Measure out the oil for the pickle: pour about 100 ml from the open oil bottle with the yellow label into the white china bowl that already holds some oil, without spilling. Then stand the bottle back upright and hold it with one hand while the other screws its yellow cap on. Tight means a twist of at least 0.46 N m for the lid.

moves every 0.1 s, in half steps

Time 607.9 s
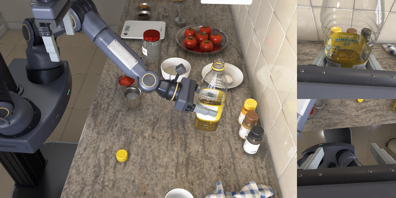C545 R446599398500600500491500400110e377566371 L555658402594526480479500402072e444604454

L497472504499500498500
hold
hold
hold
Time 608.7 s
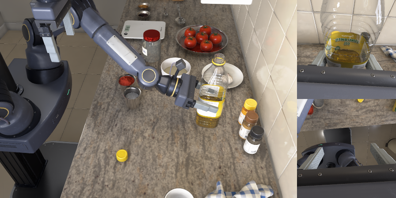C545 R446600397500600500492500400110e377566371 L555655402595526480480499402072e443602455

R513532486500478500500 L492494514480492502500
R518544479499468498500 L489494517471488502500
R522552474499462498500 L488496520468486504500
R523554471500462500460 L487498521466484505500
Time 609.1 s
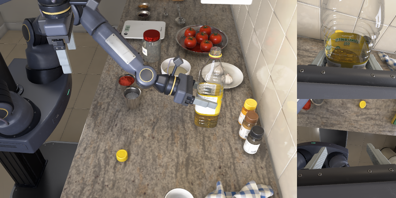C545 R450608393500600500513500401086e377567370 L553655405595525483487481403072e443600457

R525556470500460500500 L485498522465484503500
R524554473499460498500 L487498521465484503500
R524554473499460498500 L487500521465484503500
R524554473500460500500 L487502521465484503500
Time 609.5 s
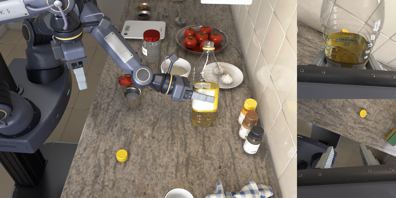C545 R455620386500600500541500409060e379566371 L551655409596524488499457410072e444598459

R523556471500460500500 L486504524463484504500
R523556471499460498500 L486504524463484504500
R523556471499460498500 L487506521465486503500
R525556470499460498500 L486508519463486504500
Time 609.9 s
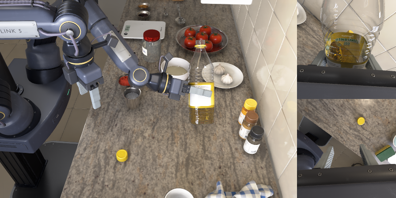C545 R461632380500600500566500425060e383566372 L548657413597524492510436424072e444597462

R524554473500462500500 L487506521465484503500
R524556473500460500500 L485506522463484504500
R525558475499460498500 L487508523465484503500
R526564477499460498500 L487508523463484504500
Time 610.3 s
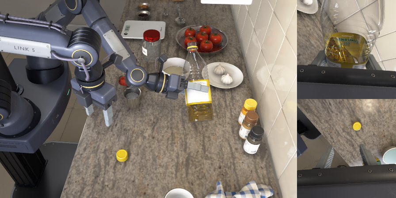C545 R466645374500600500584500446060e390567372 L546659417597526497520419444072e445596465

R529576486499462498500 L487508521463484504500
R533588493500462500500 L485508522463484504500
R534594500500464500500 L485508522465486503500
R533590502499466498500 L487506518468486504500
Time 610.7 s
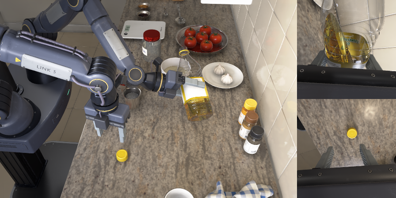C545 R473663371499600500596501471060e403570373 L543662421596529501528409469072e446596468

R524570503499474498500 L489504513476490502500
R514544504499484498500 L491502509485494501500
R506518503 L494498506493496499500
hold
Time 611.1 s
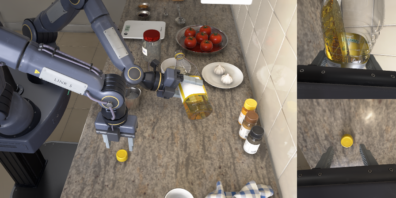C545 R477674372500600500599500484060e410573372 L542663423595531502530406482072e447595469

L498496501
R498498501500500500500
hold
hold
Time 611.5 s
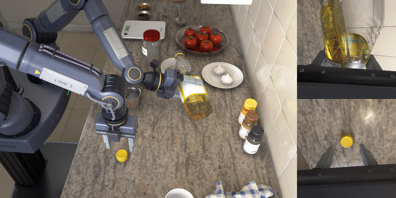C545 R477674371500600500599500484060e411573372 L542663423595530503530406482072e447595469

hold
hold
R497496504 L496496502
R496494505 L496494505
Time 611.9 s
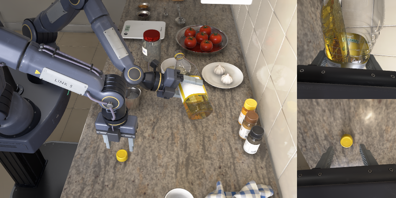C545 R477674371500600500599500484060e411573372 L542663423595530503530406482072e447595469

hold
hold
hold
R498510501 L497504499489500497500
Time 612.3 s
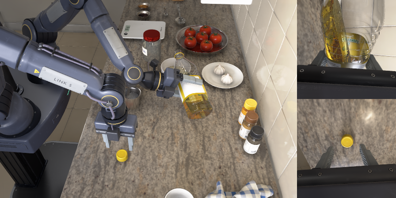C545 R477673372500600500599500484060e410573372 L542663424595530503530406482072e447595469

R498522501 L498510496479500495500
R498540501 L499504498477500496500
R498548501 L500490500479500495500
R497546504 L498480501482500496500
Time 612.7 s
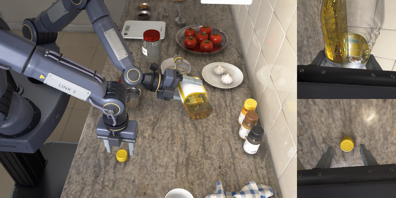C545 R477681372500600500599500484060e414575372 L542663423596528498528404496072e448596471

R499536503 L496476502484500495500
R498524501 L496472502485500494500
R498512501500500500460 L497476504486500496500
R496504502500500500460 L498480501489500497500
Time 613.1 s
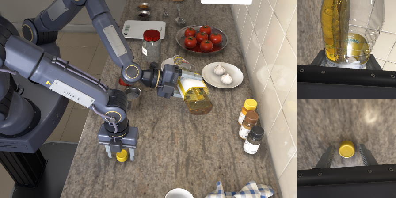C545 R477687372499600500599501484060e417577372 L542659423597525496525403506072e448594473

R499500503500500500460 L499484503492500498500
L497488504495500498500
L497490504
R496498502499500498460
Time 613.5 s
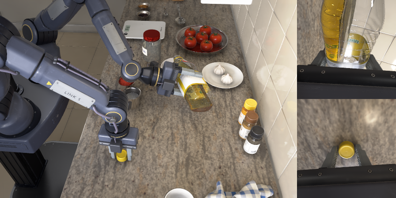C545 R477687372499600500599501484036e418577372 L542657423597524494524404511072e448593475

R496498502499500498464
hold
hold
hold
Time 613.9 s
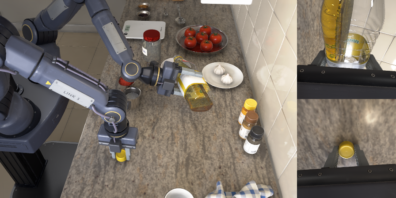C545 R477687372500600500599500484035e417577372 L542657423597524494524404511072e448593475

hold
hold
hold
hold
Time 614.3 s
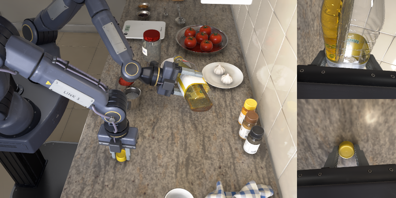C545 R477687372500600500599500484035e417577372 L542657423597524494524404511072e448593475

hold
hold
hold
hold
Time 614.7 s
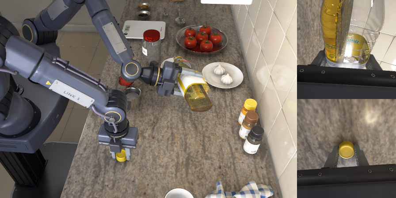C545 R477687372500600500599500484035e417577372 L542657423597524494524404511072e448593475

hold
hold
hold
hold
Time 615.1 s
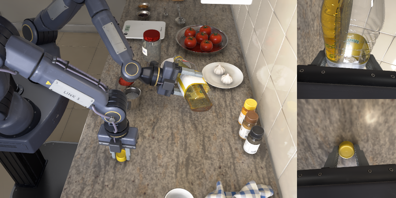C545 R477687372500600500599500484035e417577372 L542657423597524494524404510072e448593475

hold
hold
hold
hold
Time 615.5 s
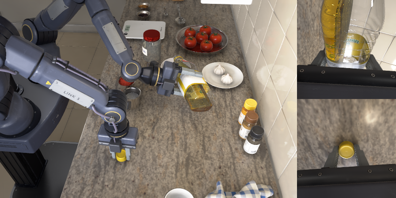C545 R477687372500600500599500484035e417577372 L542657423597524494524404511072e448593475

hold
hold
hold
hold
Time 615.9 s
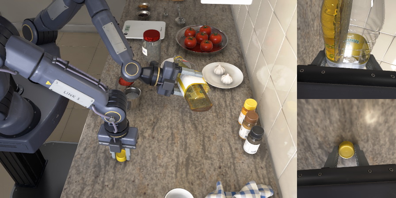C545 R477687372500600500599500484035e417577372 L542657423597524494524404511072e448593475

hold
hold
hold
hold
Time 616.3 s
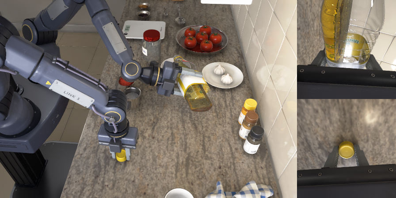C545 R477687372500600500599500484035e417577372 L542657423597524494524404511072e448593475

hold
hold
hold
hold
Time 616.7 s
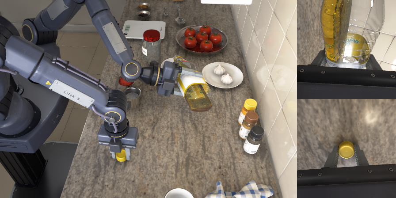C545 R477687372500600500599500484035e417577372 L542657423597524494524404511072e448593475

hold
hold
hold
hold
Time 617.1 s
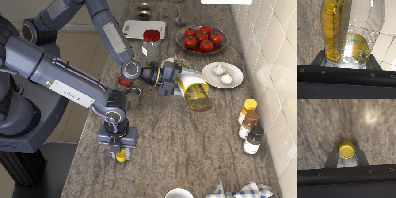C545 R477687372500600500599500484035e417577372 L542657423597524494524404510072e448593475

hold
hold
hold
hold
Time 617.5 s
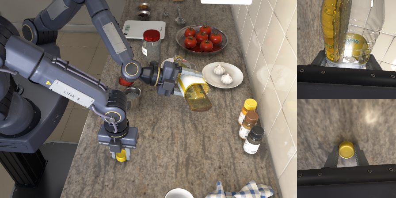C545 R477687372500600500599500484035e417577372 L542657423597524494524404511072e448593475

hold
hold
hold
hold
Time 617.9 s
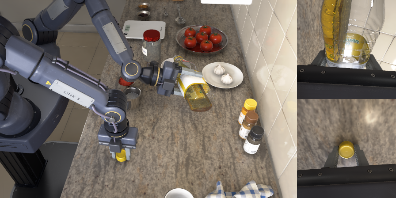C545 R477687372500600500599500484035e417577372 L542657423597524494524404510072e448593475

hold
hold
hold
hold
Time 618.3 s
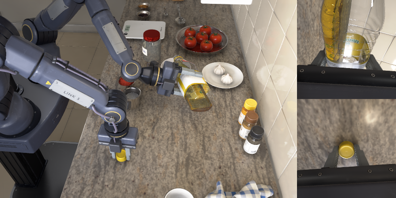C545 R477687372500600500599500484035e417577372 L542657423597524494524404510072e448593475

hold
hold
hold
hold
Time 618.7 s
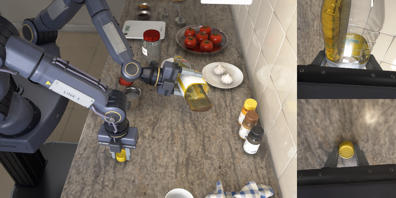C545 R477687372500600500599500484035e417577372 L542657423597524494524404510072e448593475

hold
L496500502
L498520501515500503500
L498540501529500507500
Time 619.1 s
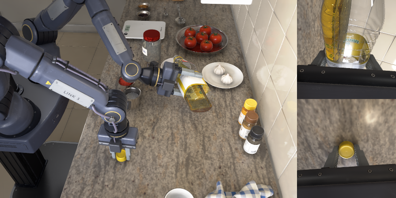C545 R477687372500600500599500484035e417577372 L542659423597525495525403507072e448594474

L498536501531500506500
L496518502526500506500
L496496505522500506500
L497486506518500504500
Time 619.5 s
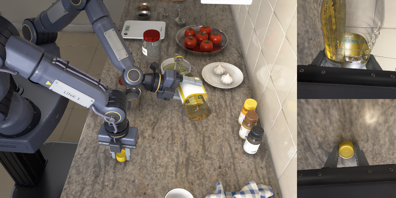C545 R477687372500600500599500484035e417577372 L542664423595530501530405487072e448596470

L497486506510500501500
hold
hold
L498496501
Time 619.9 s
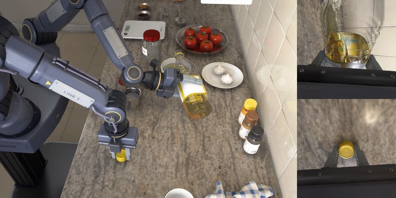C545 R477687372500600500599500484035e417577372 L542663424595531502531406483072e447595470

hold
hold
hold
hold
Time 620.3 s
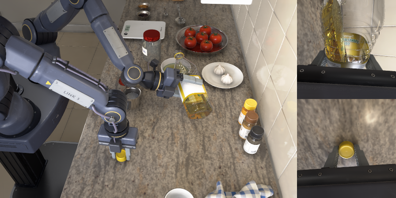C545 R477687372500600500599500484035e417577372 L542662424595531502531406483072e447595469

hold
hold
R498486501 L493490499504502500500
R498470501 L485482497511506499500
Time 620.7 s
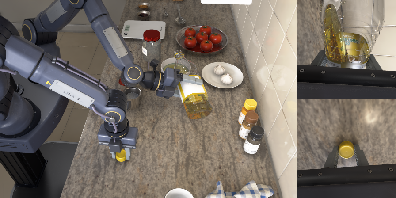C545 R477686372500600500599500484035e417577372 L541662423595531502531407481072e446595469

R499446503500496500500 L475470491519510497500
R498432505500490500500 L467464486527512494500
R499428507500480500500 L461466483531514494500
R502432508500472500500 L461472483534514495500
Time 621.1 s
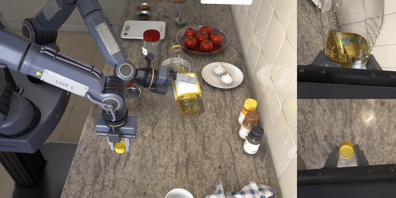C545 R478674372500600500600500491035e410573372 L535656420596528500526411462072e442590469

R503436510500466500500 L461480483534514495500
R503440510500462500500 L461486483534516495500
R502438512500460500500 L458492482534516495500
R502438512500460500500 L458492482534516495500
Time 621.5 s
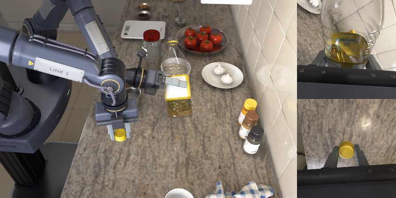C545 R478661374500600500598500518035e406572371 L527654417597525496517423438072e436586467

R502438512500462500500 L458494482534514495500
R504440511500462500500 L461496483532514496500
R504438511500460500500 L460498481535516497500
R501440511500462500500 L460496481534516495500
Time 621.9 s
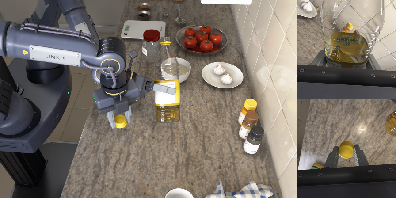C545 R480648376500600500589500545035e403571371 L519653412597524491507442419072e431584464

R500440509500464500500 L458498482534516495500
R500438509500464500500 L458500482534516495500
R502438508500466500500 L458500482534516495500
R501440506500468500500 L461498483532514496500
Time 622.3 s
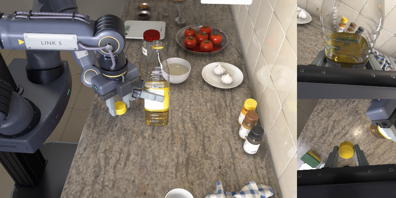C545 R480636377500600500575500566035e402570371 L511654408596524486495464407072e426582461

R501440506498466501500e505498509 L459498484534514495500
R499440507498466501500 L459500484534514495500
R500440509500466500500 L461504483532514496500
R500442509500468500500 L465510485528514496500
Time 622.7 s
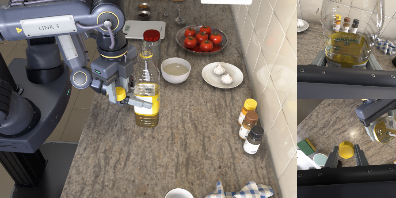C545 R481623378500600500556500583035e403570372 L503654404595525482485488402072e421580459

R504450516500470500500 L474518489521510497500
R510462526500474500500 L484524495512506498500
R520478544500478500500 L492526498
R526494556500484500500 L496524502
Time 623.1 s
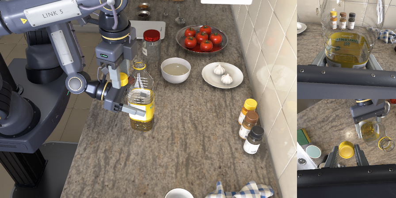C545 R483615383500600500539500592035e407571374 L499659402595525480479499402072e420582455

R529502566500486500500 L497516504500500500500
R530506568500486500500 L497508504
R530506568499486498500
R528506562499488498500 L498498501500500500500
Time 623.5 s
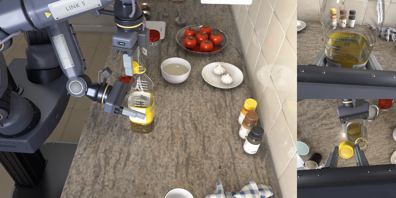C545 R490616396499600500529500596035e415573380 L499662402594526480479499402072e421583454

R519504547500492500500
R513502532500494500500
R504500516
R499498507
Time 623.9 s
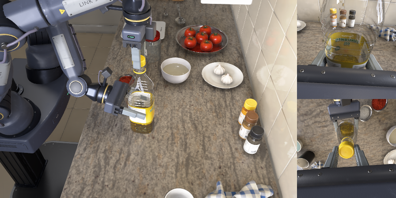C545 R494617403500600500525501597035e420575383 L499662402594526480479500402072e421583454

R497498504502500499500
hold
hold
R496502502
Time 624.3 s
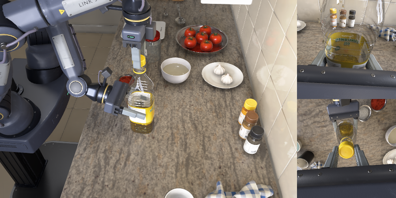C545 R494617403500600500525500597035e420575383 L499662402594526480479500402072e421583454

R496504502
R496506502
R498506501
R499508503
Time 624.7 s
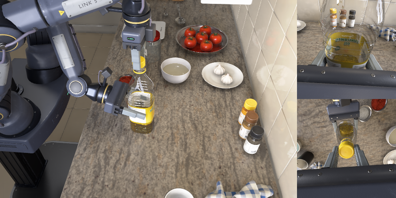C545 R493619403500600500525500597035e419575382 L499662402594526480479499402072e421583454

R499508503
hold
R496500502
hold
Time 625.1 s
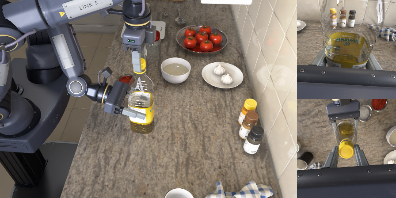C545 R494620403500600500525500597035e419575382 L499662402594526480479499402072e421583454

hold
R498504501
R498508501
R496510502
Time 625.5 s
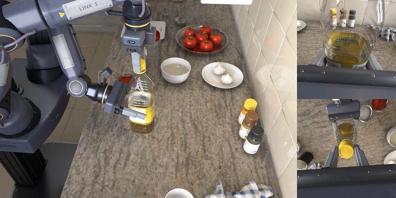C545 R494621403500600500525500597035e419575382 L499662402594526480479500402072e421583454

R497506504500502500500
R497502504498516501500
R499502503500534500500
R496502502500568500500
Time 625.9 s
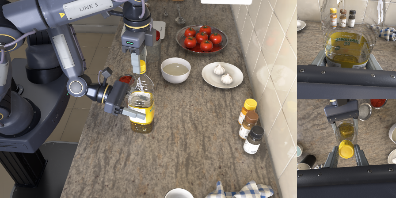C545 R494622403500600500536500593035e419575382 L499662402594526480479500402072e421583454

R496502502500596500500
R497504504500610500500
R499504503500614500500
R499504503500616500500
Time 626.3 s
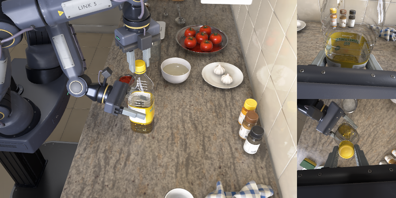C545 R493622403500600500589500545035e418574385 L499662402594526480479499402072e421583454

R499504503500614500500
R499504503500614500500
R499504503500614500500e495494523 L496496502
R499504503499616498500
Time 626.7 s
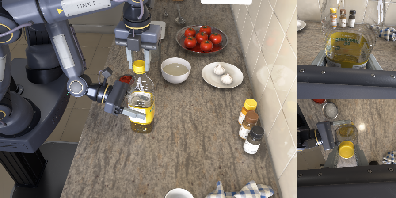C545 R494622403500600501594501465035e417572389 L499662402594526480479499402072e421583454

R499504503499614498500
R498504501500614500500
R498504501500614500500
R499504503497614499500
